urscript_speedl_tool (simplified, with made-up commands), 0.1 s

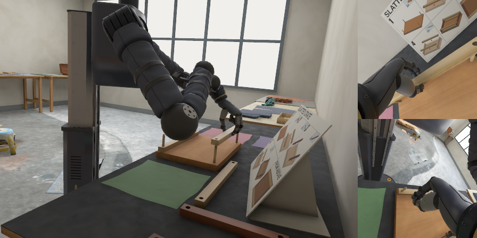R 14 197 997, -1 100 0, -56 0 83, 0, tips 15 41 124, 23 50 125, 6 50 125, -10 41 61, -22 40 55. L 233 244 1080, 0 100 0, -89 0 45, 23, tips 15 -27 124, 24 -65 125, 6 -65 125, -10 -42 56, -22 -42 51. Base. Camera 1160, 1 19 98, 100 -8 0

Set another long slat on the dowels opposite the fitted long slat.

right: speedl(in_tool([0.000, 0.000, 0.000, 0.00, 0.00, 0.00]), a=5)
right: rq_move(255)
right: set_thumb([0.000, 0.000, 0.000])
right: set_index([0.000, 0.000, 0.000])
right: set_middle([0.000, 0.000, 0.000])
right: set_ring([0.000, 0.000, 0.000])
right: set_little([0.000, 0.000, 0.000])
left: speedl(in_tool([0.000, -0.001, 0.019, 0.00, 0.00, 0.00]), a=5)
left: rq_move(234)
left: set_thumb([0.000, 0.000, 0.000])
left: set_index([0.000, 0.000, 0.000])
left: set_middle([0.000, 0.000, 0.000])
left: set_ring([0.000, 0.000, 0.000])
left: set_little([0.000, 0.000, 0.000])
set_base([0.000, 0.000, 0.00])
